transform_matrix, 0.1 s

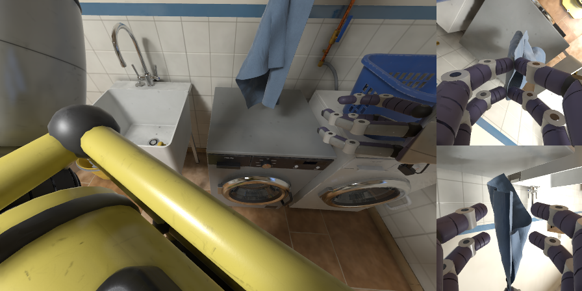R 619 -68 1107, 29 91 -31, -95 31 0, 74, tips 29 -50 235, 29 50 235, -29 50 235, -29 -50 235. L 692 160 1466, 21 0 -98, -93 31 -20, 0, tips 30 20 233, 29 -5 233, -29 -17 234, -29 8 234. Camera 134 41 1394, 52 34 -78, 55 -84 0
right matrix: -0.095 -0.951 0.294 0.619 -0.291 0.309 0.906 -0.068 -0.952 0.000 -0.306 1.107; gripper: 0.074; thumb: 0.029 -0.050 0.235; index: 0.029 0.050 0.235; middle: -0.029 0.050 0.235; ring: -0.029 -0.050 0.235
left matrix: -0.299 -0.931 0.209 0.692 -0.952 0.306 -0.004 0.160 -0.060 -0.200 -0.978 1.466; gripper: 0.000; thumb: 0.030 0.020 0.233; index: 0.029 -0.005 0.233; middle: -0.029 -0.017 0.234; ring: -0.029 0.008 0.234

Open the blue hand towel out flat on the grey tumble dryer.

right matrix: -0.083 -0.951 0.297 0.624 -0.263 0.309 0.914 -0.047 -0.961 -0.003 -0.276 1.100; gripper: 0.053; thumb: 0.029 -0.038 0.235; index: 0.029 0.038 0.235; middle: -0.029 0.038 0.235; ring: -0.029 -0.038 0.235
left matrix: -0.300 -0.931 0.210 0.692 -0.952 0.306 -0.003 0.160 -0.062 -0.200 -0.978 1.466; thumb: 0.029 -0.001 0.223; index: 0.029 0.026 0.215; middle: -0.029 0.018 0.217; ring: -0.029 -0.027 0.214
